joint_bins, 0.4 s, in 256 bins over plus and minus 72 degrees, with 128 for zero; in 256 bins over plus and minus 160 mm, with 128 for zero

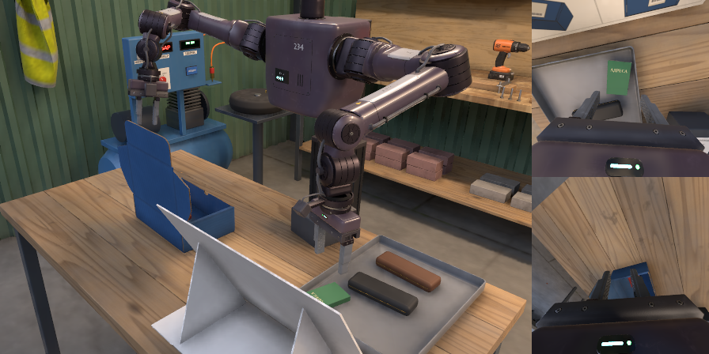R joints 123 64 -115 114 -77 10 66, 476 -271 240, 20 10 -98, -94 29 -16, 35. L joints 113 71 -129 90 -72 7 -85, 452 459 107, 0 -1 -100, -21 -98 1, 73. Torso joints 743. Base. Camera 1102 981 666, -61 -68 -41, -75 66 1

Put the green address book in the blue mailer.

128 128 128 128 128 128 128 82 127 129 128 128 129 128 126 170 128 128 128 128
